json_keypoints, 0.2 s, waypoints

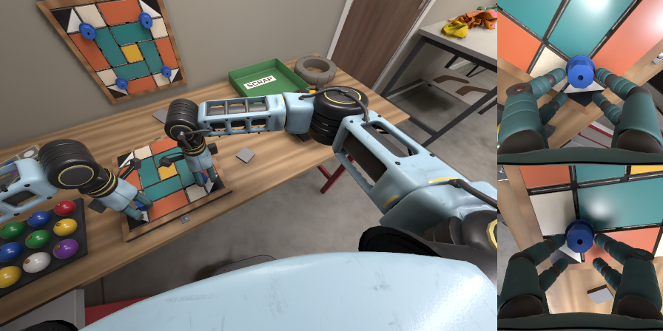R 420 46 50, 0 0 -100, 99 14 0, 35, tips 18 -26 131, 19 26 131, -19 26 131, -19 -25 131. L 361 244 49, 0 0 -100, -62 -78 0, 36, tips 19 26 131, 19 -26 131, -19 -26 131, -19 25 131. Base. Head -14 57. Camera 121 -16 530, 52 -13 -84, -25 -97 0
{"right": {"points": [419.7, 46.1, 169.7, 392.2, 42.3, 49.7, 447.0, 50.3, 49.7], "thumb": [18.3, -25.9, 131.1], "index": [18.6, 25.7, 131.0], "middle": [-18.6, 25.7, 130.9], "ring": [-18.6, -24.9, 130.7]}, "left": {"points": [361.2, 243.6, 168.9, 343.8, 221.9, 48.9, 378.4, 265.5, 49.0], "thumb": [19.1, 26.0, 131.1], "index": [18.6, -25.9, 131.0], "middle": [-18.6, -25.5, 130.8], "ring": [-18.6, 25.0, 130.9]}, "base": [0.0, 0.0, 0.000], "head": [-0.248, 1.000]}

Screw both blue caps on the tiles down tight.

{"right": {"points": [430.2, 51.7, 169.2, 412.1, 32.0, 49.2, 447.8, 71.3, 49.1], "thumb": [18.3, -22.3, 131.1], "index": [18.6, 22.0, 131.0], "middle": [-18.6, 22.2, 130.9], "ring": [-18.6, -22.0, 130.8]}, "left": {"points": [356.9, 231.5, 168.1, 357.5, 204.6, 48.1, 355.8, 258.2, 48.1], "thumb": [18.6, 22.4, 131.1], "index": [18.6, -22.4, 131.0], "middle": [-18.6, -22.1, 130.8], "ring": [-18.6, 22.6, 130.9]}, "base": [0.0, 0.1, 0.000], "head": [-0.246, 0.999]}
